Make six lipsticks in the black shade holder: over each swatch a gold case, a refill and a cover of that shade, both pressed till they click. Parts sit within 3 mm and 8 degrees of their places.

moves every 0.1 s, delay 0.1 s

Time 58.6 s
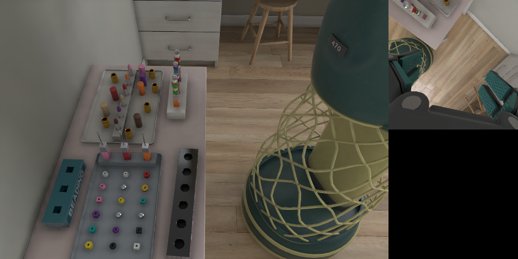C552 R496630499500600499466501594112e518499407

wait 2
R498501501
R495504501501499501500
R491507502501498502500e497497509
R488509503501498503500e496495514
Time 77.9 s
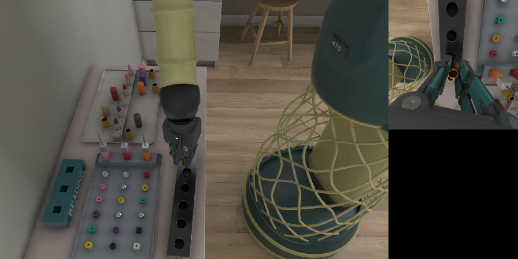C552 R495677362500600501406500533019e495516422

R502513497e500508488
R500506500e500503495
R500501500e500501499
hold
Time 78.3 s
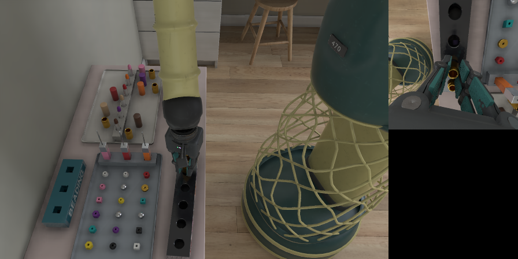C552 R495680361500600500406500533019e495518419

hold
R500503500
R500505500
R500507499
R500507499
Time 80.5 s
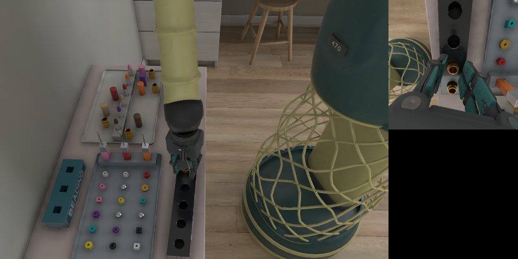C552 R495678361500600500405500532034e496515422

R494453516500495499500e500475551
R491456524500495499500e501478555
R489462533500495500500e502480558
R487469540500495500500
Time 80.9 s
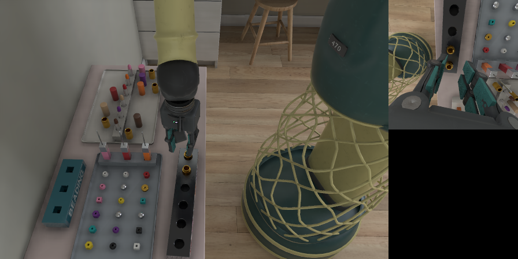C552 R492659370500600500403500525034e497504445

R485477546501495499500
R483485550501495499500e500496558
R482491551500495500500e501499558
R483495552500494500500e502502555
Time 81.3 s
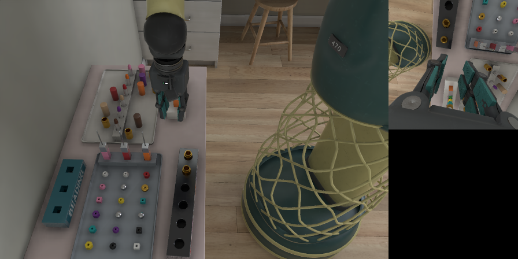C552 R485649390500600499401500517034e498501471

R483498552501494500500e503504553
R483501552501495500500e504507551
R483503552501495500500e506508550
R483506552501495500500e506511547
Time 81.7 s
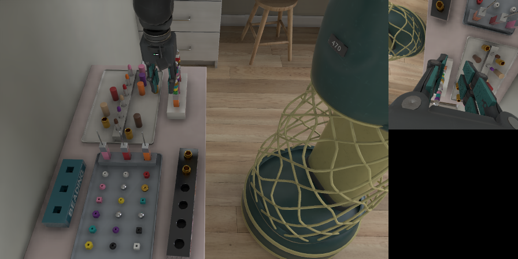C552 R478649413500600499400500509034e500504495

R483510551501495500500e506513544
R484517548501495500500e503516538
R486524544501495500500e500518530
R488532538501495500500e494520520
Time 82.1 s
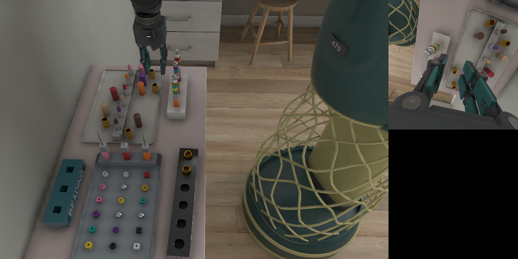C552 R470654434500600499400500501034e502511513

R489539531501495500500e488523510
R492542523501495501500e484523500
R496542514501495501500e482522493
R499534507e483518489
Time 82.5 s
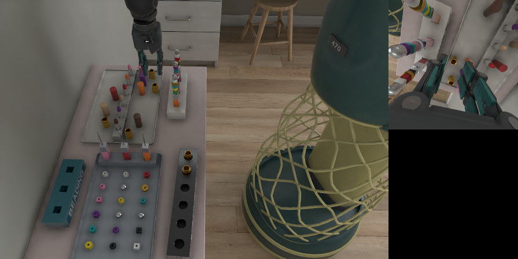C552 R466671446500600500400500493034e495521515

R500523502500498500500e488512490
R500512500e494506494
Re498502498
hold
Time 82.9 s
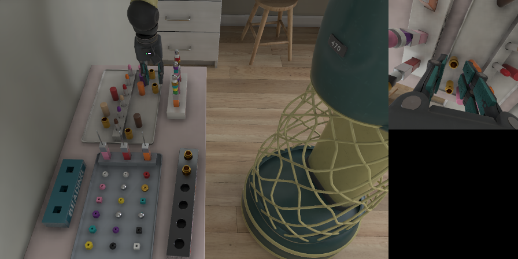C552 R466680448501600500400501491034e492525512

hold
hold
R500506499500500500496
R500512499
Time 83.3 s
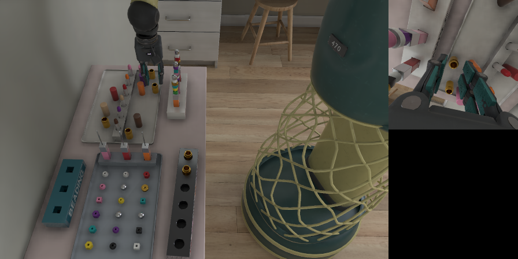C552 R466681447500600500400500491030e491526512

R500516499
R500517500
R501515500e493508495
R501510500e495507497
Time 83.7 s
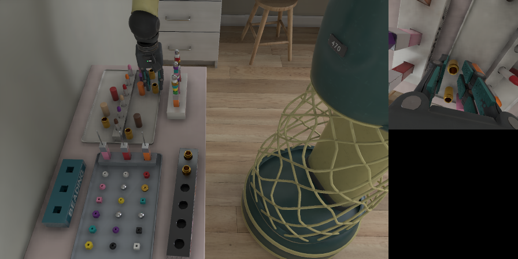C552 R466688447501600500400500491030e488530508

R501506500e497504498
Re499501499
R500500499
R500500499500500501470
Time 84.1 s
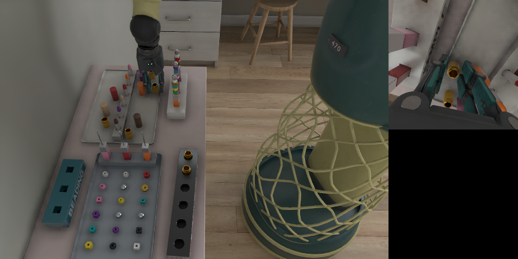C552 R466690447500600500400500491030e487531507

R500500500
hold
hold
R500498500
R500492499
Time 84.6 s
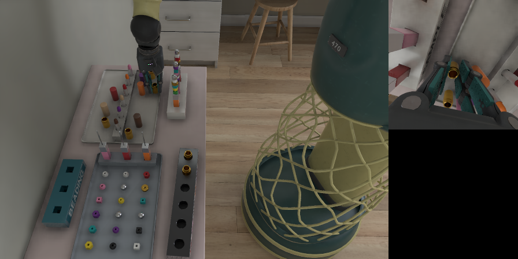C552 R466690447500600500400500491019e487530507

R501482499
R501467498500502500500e516482515
R502456496500505499500e521477518
R503451489500506499500e522473512
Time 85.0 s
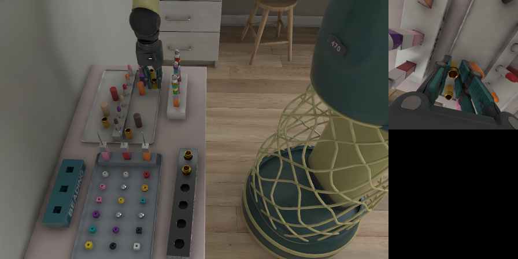C552 R466679447499600499400499493019e493522512

R505451482501507500500e520473504
R507455473501508500500
R510461465500508499500
R512469457500507499500
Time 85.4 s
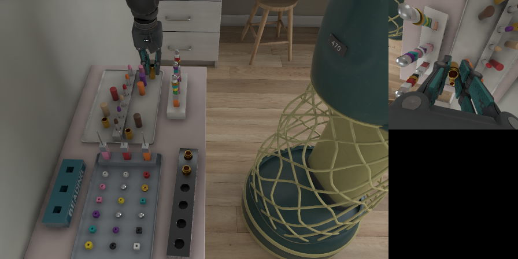C552 R468659438499600500400499504019e500511510

R513477452500507500500e499483465
R514484449500508500500e496487459
R514490448500508500500e495489455
R515495447499508500500e494492451
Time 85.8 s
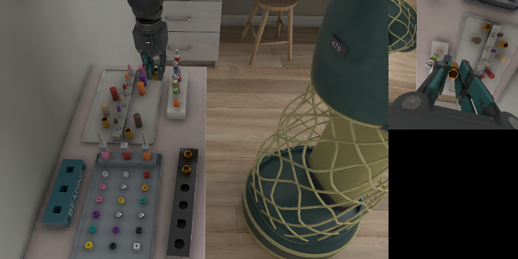C552 R474650417500600501401500516019e499504491

R515498447499508500500e494494449
R515500447499508500500e496496449
R515500446499508500500e498498449
R515501446499508500500e499499449
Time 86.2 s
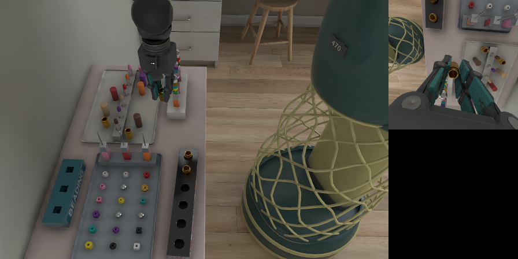C552 R481649395500600501404500528019e498501468

R515502447499508500500e501501449
R515505448499507500500e502504449
R516510448499507500500e502507448
R514517450499508500500e501512446
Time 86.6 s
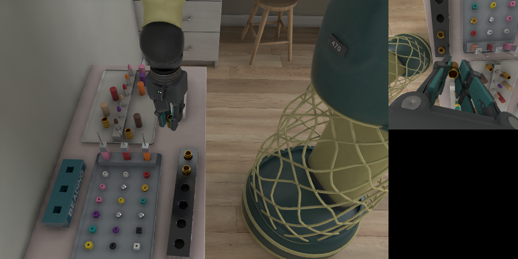C552 R488651372500600500408500538019e498502445

R513526454500508500500e501517445
R511535462500508500500e501522446
R509542470499508500500e500525450
R506543481499507501500e499525458
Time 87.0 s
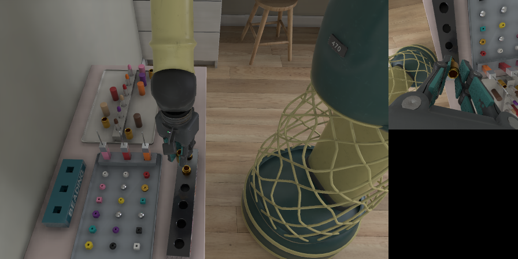C552 R493664353501600501413500550019e498512422

R503540490499506501500e500523466
R500530496499504501500
R500518499499502500500
R500507500
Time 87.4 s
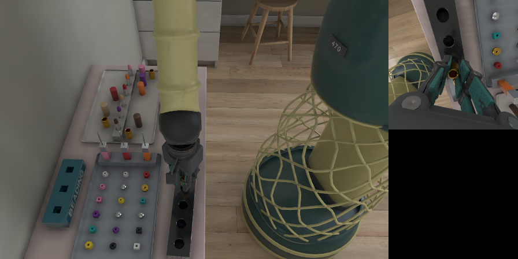C552 R494679349500600500417500556019e498520411

hold
R500500500
hold
hold
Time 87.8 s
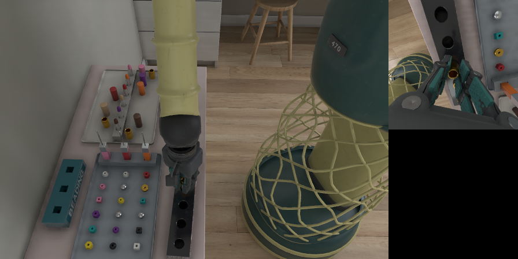C552 R494680349500600500417500556019e498520411

hold
R500500501
hold
hold
R500500500
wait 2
R500503500
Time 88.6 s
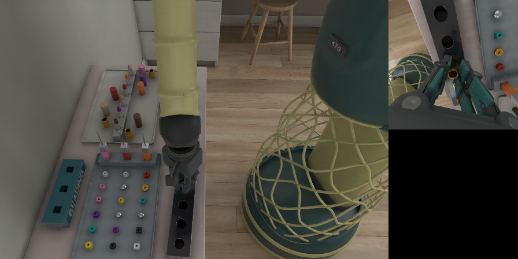C552 R494680349500600500417500556019e498520411

R500506500
R500507500
R500506500
R500506500
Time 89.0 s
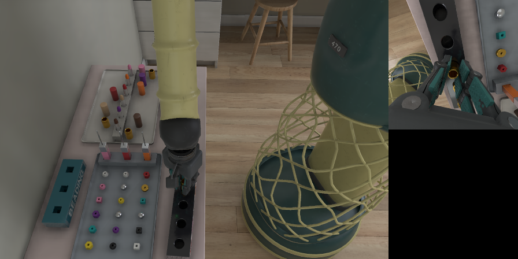C552 R494683349501600500417501556019e498522409

R500507500
R500507500
R500505500
R500502500
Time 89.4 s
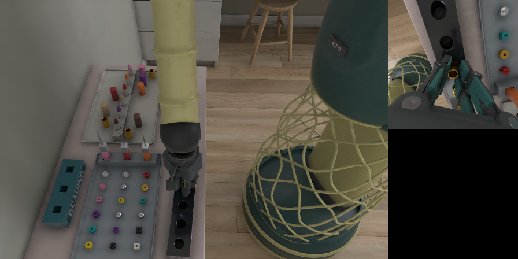C552 R494686349500600500417501556019e497524408

hold
R500500500
hold
R500500500500500500515
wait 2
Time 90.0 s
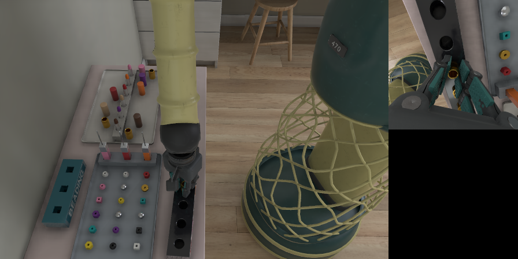C552 R494686349500600500417501556026e497524408

hold
R501499500
R500493500
R500484500500501501500
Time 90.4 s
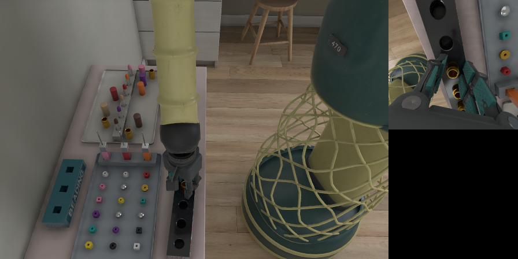C552 R494686349500600500417501556034e497523408

R498471502500505501500e504480516
R495460504500508500500e503474526
R489456510500510499500e503472532
R484458515500510499500e503475536
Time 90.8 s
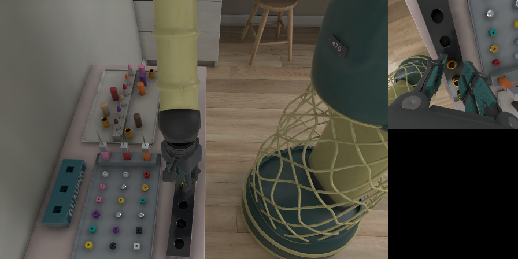C552 R493672350500600499422500563034e500512417

R478464520501510500500e500480538
R472471525501510500500
R467479529500510499500
R464486532500511499500
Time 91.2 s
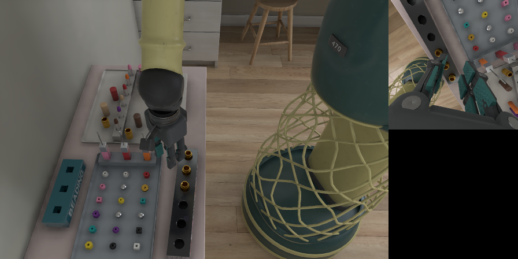C552 R482657360500600500433500574034e499505434

R463492534501511500500
R462495535501511501500e492501530
R462497535500511500500
R462500536500511500500
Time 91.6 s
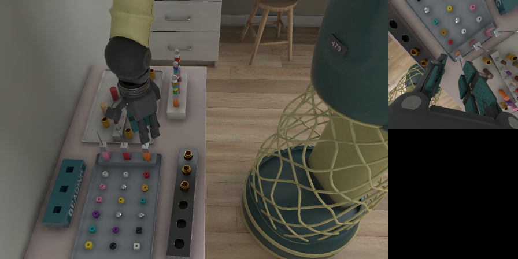C552 R466653375500600500446500584034e495506449

R462501535501511501500
R463502534501510501500
R463504533500510500500e490511525
R463509535500511500500e488515524
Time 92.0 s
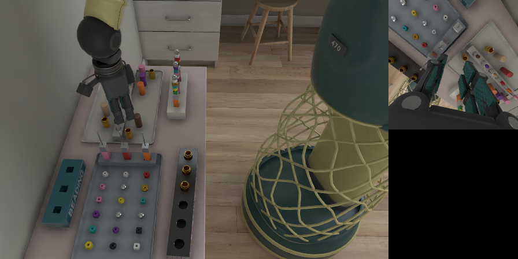C552 R449654390500600500461500592034e492509460

R464516533501511500500e488517516
R468522528501510501500e487519509
R475529523501510501500
R480535519500510501500
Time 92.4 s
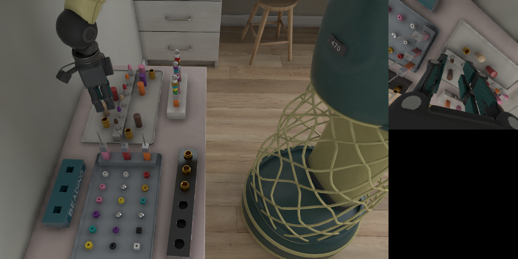C552 R434662404501600500476500597034e486518465

R487538512500509501500
R493536507500507501500
R498526501500505501500
R499515500500503501500
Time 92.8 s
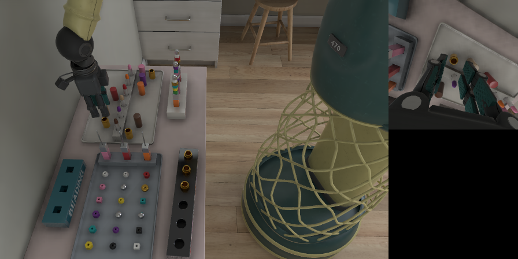C552 R429678409501600500488500599034e481527462

R501506500
hold
hold
R500499499
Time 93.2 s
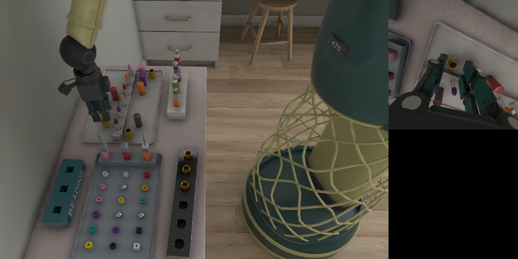C552 R429680409500600500490500599034e480528461

hold
R500500500500501500500
R500503500
R500508500
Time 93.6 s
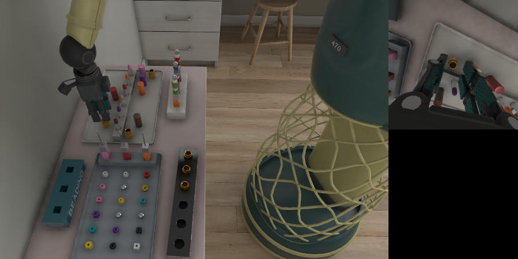C552 R428681409500600500491500600034e480528460

R500513500e495511499
R501517500e494513498
R501517500
R500513500
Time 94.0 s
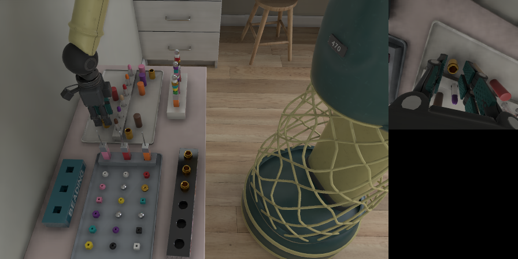C552 R428687409500600500491500600034e478533459

R500508500
R500504500
hold
hold
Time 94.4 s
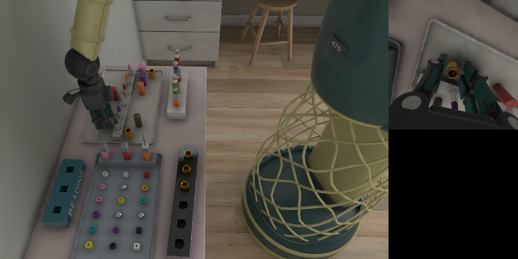C552 R428690409500600500491500600034e477535458

R500499499500500500466
hold
hold
R501500500
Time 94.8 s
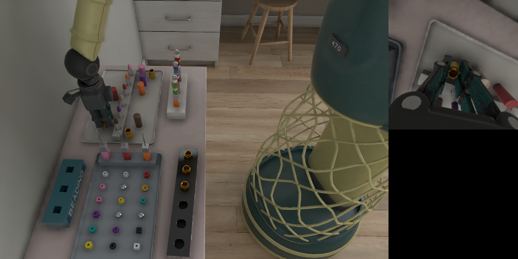C552 R428690409500600500491500600019e477535458

R501499500
R501493500
R500483500
R500468499
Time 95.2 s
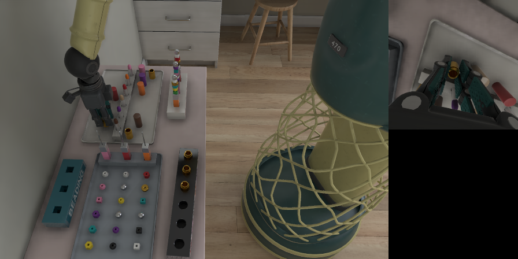C552 R428686409500600500491500600019e478532459

R501456498e513472512
R505450494500501500500e517468511
R509450490500502500500e519467506
R516454483501502499500e519468499
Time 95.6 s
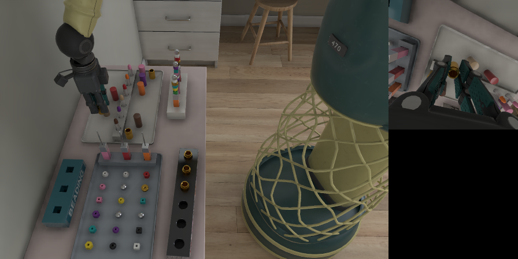C552 R431666406499600499492501600019e486518463

R521459475501502499500e519471492
R527468469500502499500
R531475464500502500500
R533483462500502500500
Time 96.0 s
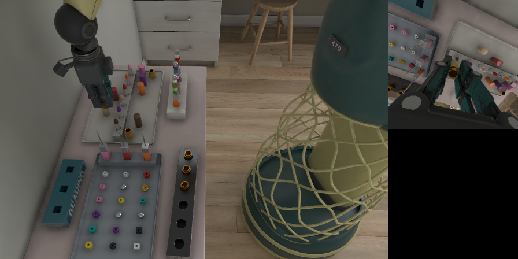C552 R442651394499600500495500600019e494506456

R535489460500502499500e515486471
R536494459500502499500e513490471
R536497460500502500500e513492468
R536499460500502500500
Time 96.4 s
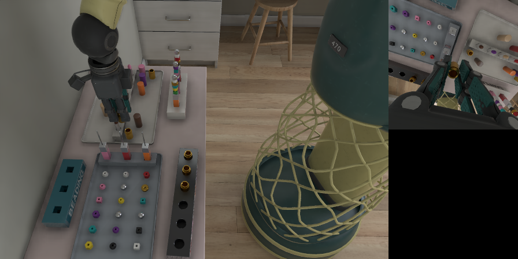C552 R457648377500600500498500600019e501501442

R536500459499502500500
R536501459499502500500
R536503460500502499500
R535507461500502499500e513503465
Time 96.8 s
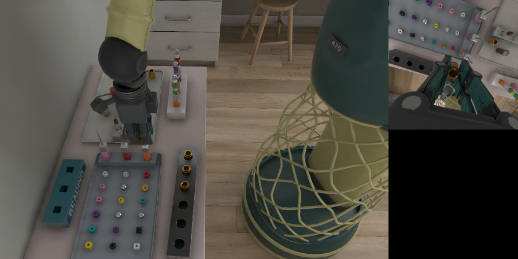C552 R473649359500600501502499600019e508498425

R534512461499502500500e512506465
R532520463499502500500e511511461
R530528467500502500500e509516459
R525536473500502500500
